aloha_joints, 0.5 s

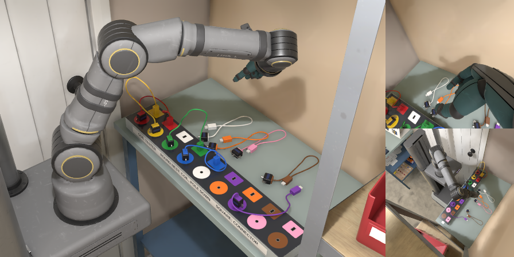R joints 27 19 0 83 41 80 -23, 478 -61 1139, -32 61 -72, 94 12 -32, 20, tips 12 16 104, 12 62 105, 5 37 62. Torso joints 572. Base. Camera -251 -778 1838, 48 59 -65, 78 -62 1
[0.479, 0.323, -0.008, 1.452, 0.709, 1.403, -0.400, 0.25, 0.012, 0.016, 0.104, 0.012, 0.062, 0.105, 0.005, 0.037, 0.062, 0.572, 0.000, 0.000, 0.000]

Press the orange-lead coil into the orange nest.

[0.484, 0.329, -0.001, 1.469, 0.709, 1.386, -0.412, 0.25, 0.013, 0.016, 0.104, 0.012, 0.062, 0.105, 0.005, 0.036, 0.061, 0.523, 0.000, 0.000, 0.000]
